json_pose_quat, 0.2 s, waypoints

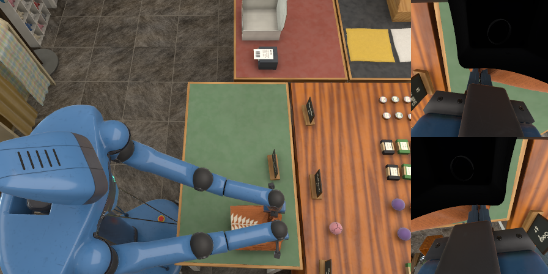R 738 -52 88, 9 2 -100, 99 14 9, 6. L 734 68 89, 10 0 -100, -99 7 -10, 8. Base. Camera 500 -308 1699, -6 43 -90, 100 4 -5
{"right": {"position": [0.738, -0.052, 0.088], "rotation": [0.029, 0.655, 0.754, 0.038], "gripper": 0.006}, "left": {"position": [0.734, 0.068, 0.089], "rotation": [0.034, -0.683, 0.729, -0.034], "gripper": 0.008}, "base": [0.000, 0.000, 0.000]}

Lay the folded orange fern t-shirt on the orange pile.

{"right": {"position": [0.740, -0.053, 0.082], "rotation": [0.032, 0.655, 0.754, 0.038], "gripper": 0.003}, "left": {"position": [0.735, 0.069, 0.081], "rotation": [0.036, -0.683, 0.729, -0.036]}}
